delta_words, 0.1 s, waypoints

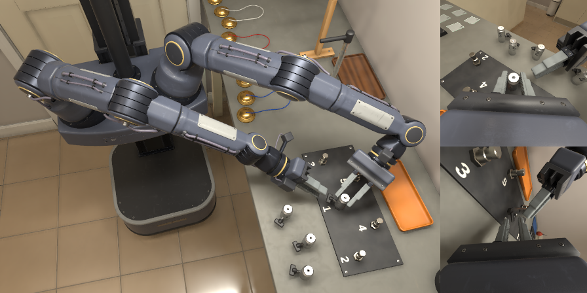R 250 919 376, 82 45 -34, 42 -89 -17, 20. L 313 903 352, -60 56 -56, -68 0 74, 27. Camera 976, -1 87 49, 100 2 0

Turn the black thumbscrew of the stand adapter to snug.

R right 17 down 11 near 8 L left 1 down 3 tipaway 0 close 27
